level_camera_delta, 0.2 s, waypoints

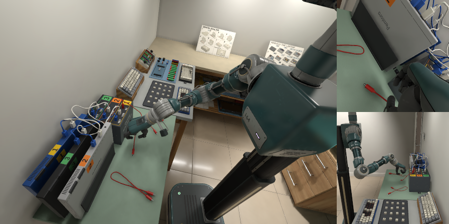R -58 632 465, -9 99 9, -96 -6 -29, 12, tips 17 28 106, 18 66 108, 7 44 74, -10 41 66, -22 39 60. Base. Camera 716, 11 68 73, 99 -16 0

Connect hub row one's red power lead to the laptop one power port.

R498519486498517496499t500500500i500501501m500500500r500500500l500500500
